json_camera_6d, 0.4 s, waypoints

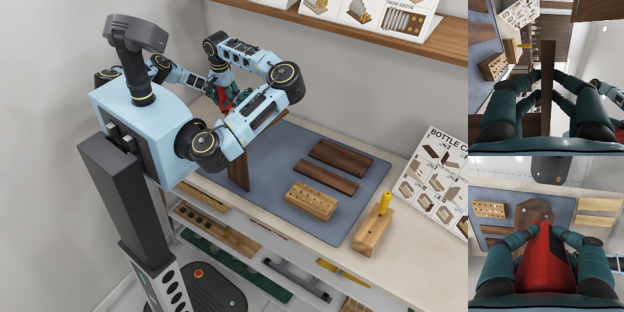R -36 -196 1421, 8 70 71, -85 -32 41, 15, tips 21 -16 128, 19 16 129, -19 16 129, -19 -18 129. L 96 -190 1610, 72 40 -56, -11 -74 -67, 9, tips 19 13 130, 19 -12 130, -19 -13 130, -19 12 130. Base. Camera 1291, -8 -70 -71
{"right": {"position": [-0.036, -0.196, 1.421], "rotation": [-0.513, 0.642, -0.570, -0.855, -0.318, 0.410], "gripper": 0.015, "thumb": [0.021, -0.016, 0.128], "index": [0.019, 0.016, 0.129], "middle": [-0.019, 0.016, 0.129], "ring": [-0.019, -0.018, 0.129]}, "left": {"position": [0.096, -0.190, 1.610], "rotation": [0.682, -0.544, 0.489, -0.112, -0.738, -0.665], "gripper": 0.009, "thumb": [0.019, 0.013, 0.130], "index": [0.019, -0.012, 0.130], "middle": [-0.019, -0.013, 0.130], "ring": [-0.019, 0.012, 0.130]}, "base": [0.000, 0.000, 0.000]}

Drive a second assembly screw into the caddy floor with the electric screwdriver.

{"right": {"position": [-0.034, -0.189, 1.429], "rotation": [-0.525, 0.635, -0.567, -0.847, -0.323, 0.422], "gripper": 0.001, "thumb": [0.018, 0.013, 0.111], "index": [0.019, -0.027, 0.096], "middle": [-0.019, -0.027, 0.095], "ring": [-0.019, 0.026, 0.096]}, "left": {"position": [0.096, -0.191, 1.612], "rotation": [0.679, -0.544, 0.492, -0.113, -0.740, -0.663], "gripper": 0.000, "thumb": [0.019, -0.017, 0.113], "index": [0.018, 0.031, 0.095], "middle": [-0.020, 0.031, 0.094], "ring": [-0.020, -0.032, 0.087]}, "base": [0.000, 0.000, 0.000]}
